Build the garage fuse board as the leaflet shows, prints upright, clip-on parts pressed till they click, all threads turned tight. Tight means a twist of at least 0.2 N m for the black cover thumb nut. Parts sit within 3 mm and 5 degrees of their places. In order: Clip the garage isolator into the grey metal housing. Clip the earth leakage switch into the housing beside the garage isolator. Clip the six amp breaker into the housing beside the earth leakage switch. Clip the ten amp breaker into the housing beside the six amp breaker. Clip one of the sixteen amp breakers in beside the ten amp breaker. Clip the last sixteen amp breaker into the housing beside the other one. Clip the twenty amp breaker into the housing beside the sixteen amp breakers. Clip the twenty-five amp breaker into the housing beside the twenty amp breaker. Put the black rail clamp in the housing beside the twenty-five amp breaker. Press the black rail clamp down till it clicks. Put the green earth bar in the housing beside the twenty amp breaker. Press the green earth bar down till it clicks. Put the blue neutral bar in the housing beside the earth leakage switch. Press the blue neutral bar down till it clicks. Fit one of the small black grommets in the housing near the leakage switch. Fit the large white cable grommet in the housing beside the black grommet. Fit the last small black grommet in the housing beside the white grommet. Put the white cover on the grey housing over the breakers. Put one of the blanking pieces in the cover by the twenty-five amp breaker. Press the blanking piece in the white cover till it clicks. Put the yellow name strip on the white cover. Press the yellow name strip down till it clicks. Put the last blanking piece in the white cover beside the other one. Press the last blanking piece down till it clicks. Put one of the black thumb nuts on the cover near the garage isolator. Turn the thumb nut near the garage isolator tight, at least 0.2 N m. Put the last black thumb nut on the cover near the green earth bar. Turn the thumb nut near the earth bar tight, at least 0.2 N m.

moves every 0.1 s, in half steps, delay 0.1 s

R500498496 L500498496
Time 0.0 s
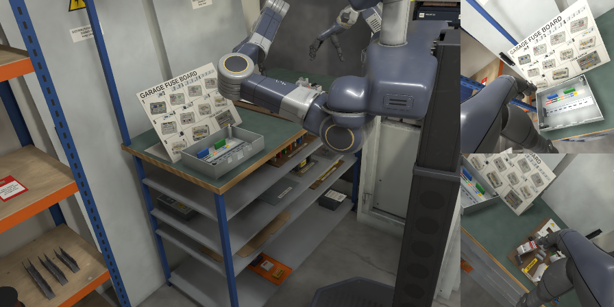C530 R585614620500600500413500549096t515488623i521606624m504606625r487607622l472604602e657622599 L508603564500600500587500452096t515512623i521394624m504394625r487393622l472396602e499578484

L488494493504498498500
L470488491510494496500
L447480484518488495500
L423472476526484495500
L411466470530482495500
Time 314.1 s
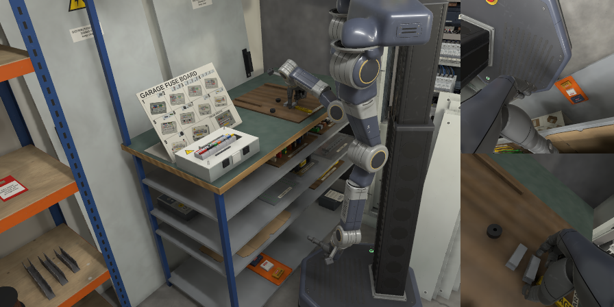C530 R559682675491599506556500583036t515512624i515582626m506543574r490540566l479539559e596658592 L561775531441538571451413505096t515512623i521394624m504394625r487393622l472396602e593656505

Rt500505500i500496500
R502498500t500506500i500495500
Ri500495500
Rt500504500i500495500
Rt500504500i500495500
Ri500494500
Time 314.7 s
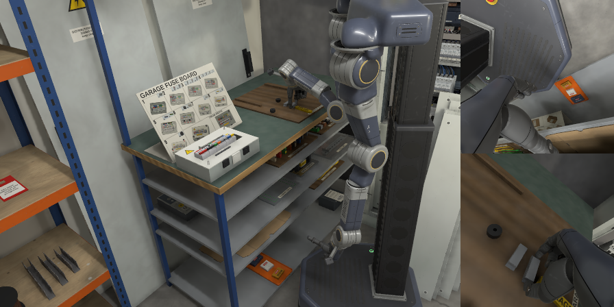C530 R560682675491599506556500583027t515517624i515576626m506543574r490540566l479539559e596658592 L561775531441538571451413505096t515512623i521394624m504394625r487393622l472396602e593656505

Rt501500500i500498500
Rt501504500i501495499m500500499r500500499
Rt501507499i501493498m500500497r500500497l500500497
R500496498t500507499
R502490498t500508499i500493499m500500497r500500497
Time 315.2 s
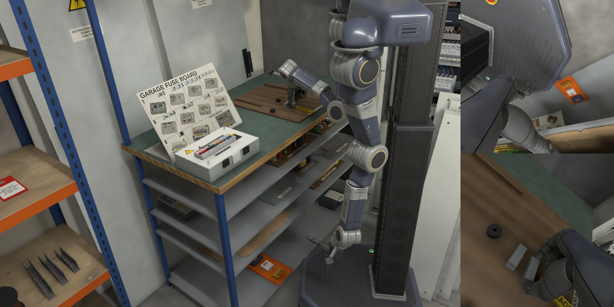C530 R560682675491599506556500583024t515519624i516572625m506543573r490540564l479540558e596658592 L561775531441538571451413505096t515512623i521394624m504394625r487393622l472396602e593656505

R502474498m500500497r500500497l501501498
R500454498m500500497l501501498
R498430496m500500497r500500497l500501498
R492416490502496500500
R478426467502484500500m500500497r500501498l500500498
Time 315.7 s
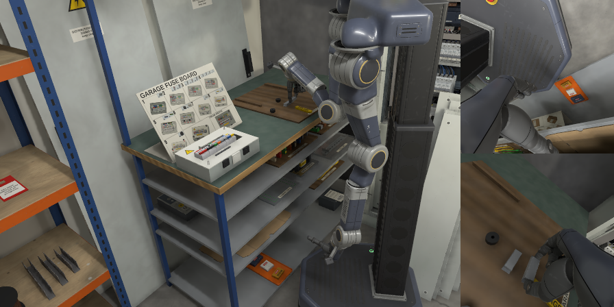C530 R559672674491599505556501583023t515519624i515572625m506543568r490540560l479541554e584656588 L561775531441538571451413505096t515512623i521394624m504394625r487393622l472396602e593657505

R461448444500474500500
R447472429500470500500e525502483
R444490421500466500500m500501499r500501499l500501499
R442500419498464500500
R440500421498464500500
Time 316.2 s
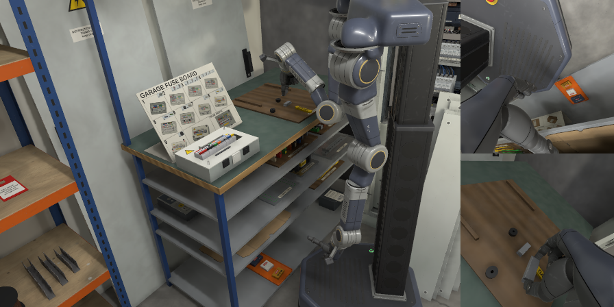C530 R547660659490599504535500594024t515519624i515572625m506544565r490542558l478541552e585656585 L561775530441538571451413505096t515512623i521394624m504394625r487393622l472396602e592656505

R440500421500466500500
R442500419500466500500
R442500419498464500500
R440500421498464500500
R440500421498464500500
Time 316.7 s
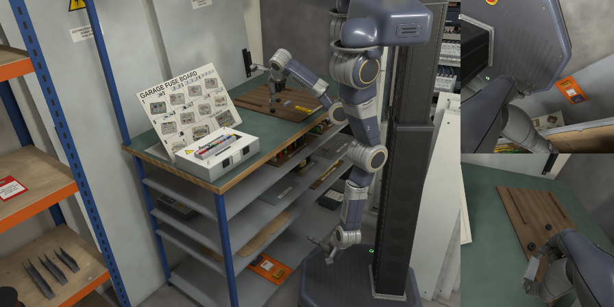C530 R530660637490599500501500600024t515519624i515572625m506544565r490542557l478542552e592657586 L561775530441538571451413505096t515512623i521394624m504394625r487393622l472396602e592656505

R440500421498464502500
R440498421500466502500e485492471
R442498421500466500500
R442498421498464500500
R440500421498464502500
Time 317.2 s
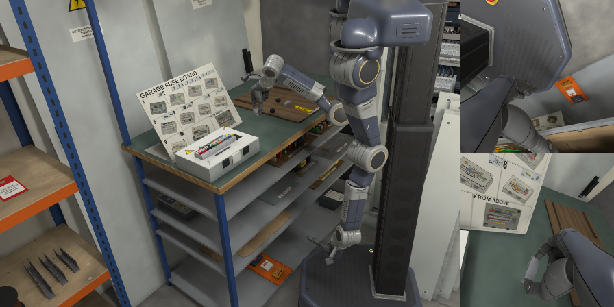C530 R513660615491600497468500595024t515519624i515572625m506544565r490542557l478542552e588655579 L561776530441538571450413505096t515512623i521394624m504394625r487393622l472396602e593656505

R440500421500464502500
R442498421500466500500
R443498425498468500500
R447498429498468502500
R459498444500474502500e485486479
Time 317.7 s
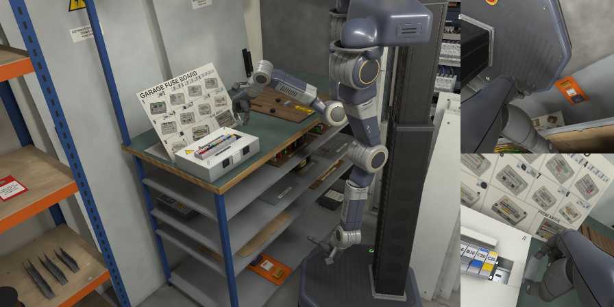C530 R495660593493600493439501579024t515519624i515572625m506544565r490542557l478542552e582651572 L561776530441538571450413505096t515512623i521394624m504394625r487393622l472396602e593656505

R474498463500482502500e489488481
R489500481
hold
hold
hold
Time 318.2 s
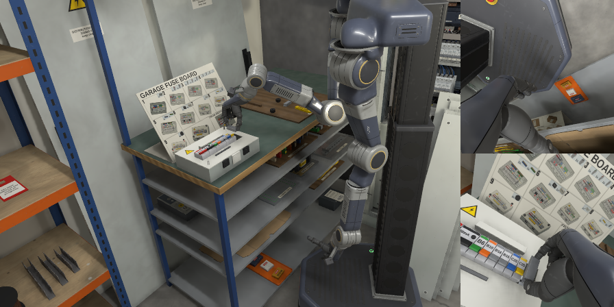C530 R488660584493599492428501569024t515519624i515572625m506544565r490542557l478542552e579649569 L561776530441538571450413505096t515512623i521394624m504394625r487393622l472396602e593656505

hold
hold
R504498502
hold
R502500502
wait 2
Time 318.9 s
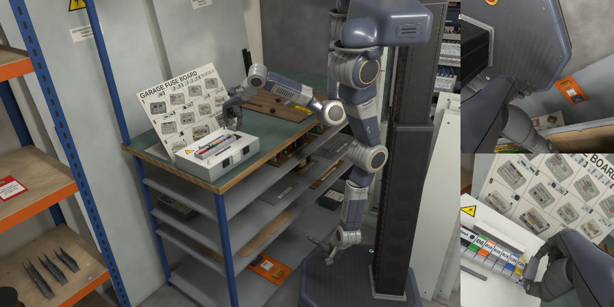C530 R489660584493599492428501570024t515519624i515572625m506544565r490542557l478542552e579649569 L561776530441538571450413505096t515512623i521394624m504394625r487393622l472396602e593656505

R504518502500498500500
R504536504
R502536502
R500530500
R500524498
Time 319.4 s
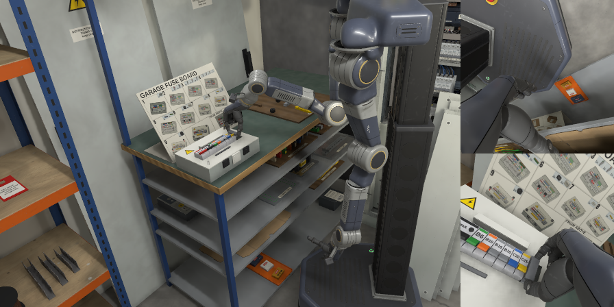C530 R489667585493599492428501569024t515519624i515572625m506544565r490542557l478542552e582651572 L561776530441538571450413505096t515512623i521394624m504394625r487393622l472396602e593656505

R502518498
R502510500
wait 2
R502504500t500504500i501496500
Rt500501500i499500500
R502502500t500498500i500502500
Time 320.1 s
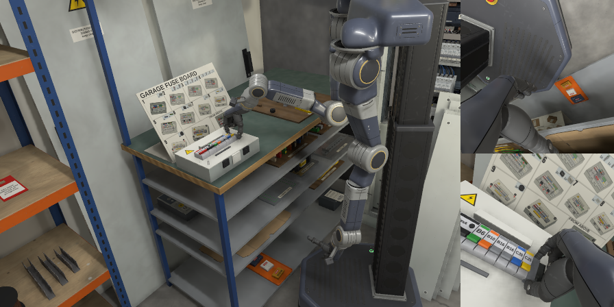C530 R488669585493599492428500569024t514519625i515572625m506544565r490542557l478542552e583652573 L561776530441538571451413505096t515512623i521394624m504394625r487393622l472396602e593656505

R502498500t500497500i500503500
R502486500502500498500t500496500i500504500
R502476498t500495500i500506500m500500502r500500502l500500501
R502480498t500498500i500504500m500499505l501498503
Rt501499500m500499507r500498506l500499503
Rm500500506r500499505l501498503
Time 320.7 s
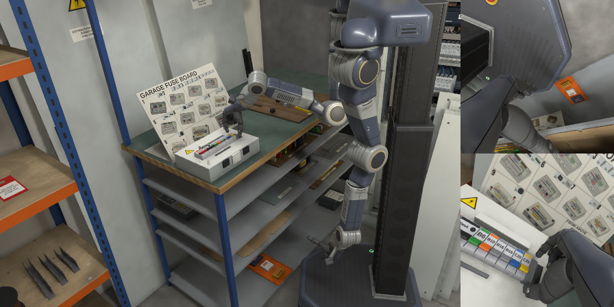C530 R488666584494600492428501569032t514514624i514579625m506544567r490542559l478541553e581651572 L561776530441538571450413505096t515512623i521394624m504394625r487393622l472396602e593657505

R502498500m500500504l501498503
Rr500500502l501499503
Rm500500501r500500502l500500502
R502500500t500509500i501491500m500500501r500500502l500501502
Rt500512500i501488500l500500502
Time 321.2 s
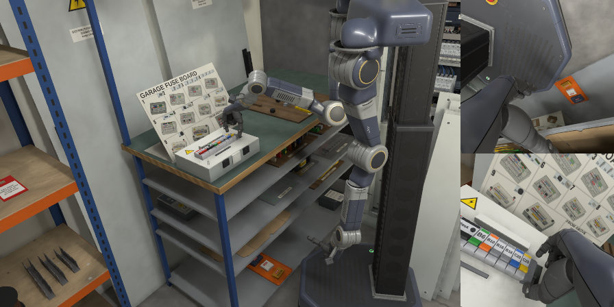C530 R488666584494600493428501569029t515516625i515577625m506543574r490541565l479539558e581651571 L561776530441538571450413505096t515512623i521394624m504394625r487393622l472396602e593656505

R502502500t500512500i500488500
Rt500505500i500495500
R502502500t500503500i500496500
R502504500t500501500
Rt500505499i500493499m500500499r500500498l500501498
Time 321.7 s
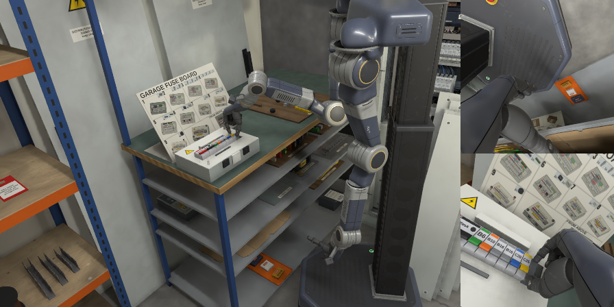C530 R488667584494600493428500569013t515527625i515566626m506543574r490541566l479539560e581651572 L561776530441538571450413505096t515512623i521394624m504394625r487393622l472396602e593656505

R504502500t500502499i500498499m500501500r499500500l500501500
R504504500t500506499i500494499m500500499r500500499l500500499
R502504500t501507499i501494499m500500497r500500497l500500497
R502510500l501500497
R502522502t501505499i501497499m500500497r500500497
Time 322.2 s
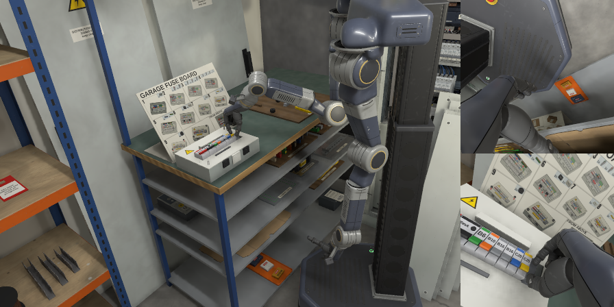C530 R488667584493599493428500569007t515529624i516560625m506544571r490541563l479539557e582651572 L561775530441538571451413505096t515512623i521394624m504394625r487393622l472396602e593656505

R502532502t500504499i500500499m500500497r500500497l500501498
R502540500t500503499i499501500m500500497r500501498
R500546500t500502500i499502501m500500499
R500550502t501506499i500498500
R500552502m500500499r500500499l500500499
